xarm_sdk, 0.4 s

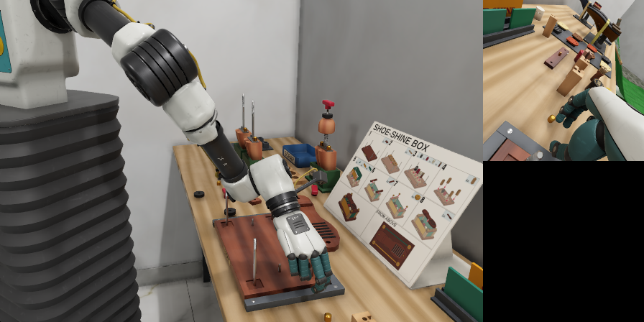R 58 -717 63, 4 -13 -99, -60 -79 8, 26, tips 15 26 125, 23 68 125, 7 67 126, -10 40 66, -21 39 60. Base. Camera -566 -940 536, 80 50 -33, 53 -85 -1
arm.set_servo_cartesian([57.9, -716.6, 63.2, 175.3, -6.5, -36.8])
arm.set_gripper_position(232)
arm.move_thumb(15.2, 26.2, 124.7)
arm.move_index(23.3, 67.5, 125.3)
arm.move_middle(6.7, 67.2, 125.8)
arm.move_ring(-9.8, 40.1, 66.3)
arm.move_little(-21.4, 38.8, 59.8)
base.move(0.0, 0.0, 0.0)

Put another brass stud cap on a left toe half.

arm.set_servo_cartesian([34.9, -759.9, 47.5, 180.1, -7.9, -43.4])
arm.set_gripper_position(229)
arm.move_thumb(15.4, 26.1, 124.7)
arm.move_index(23.3, 67.0, 125.9)
arm.move_middle(6.7, 67.1, 125.8)
arm.move_ring(-9.8, 40.2, 66.4)
arm.move_little(-21.2, 38.8, 59.8)
base.move(-0.1, 0.0, 0.0)
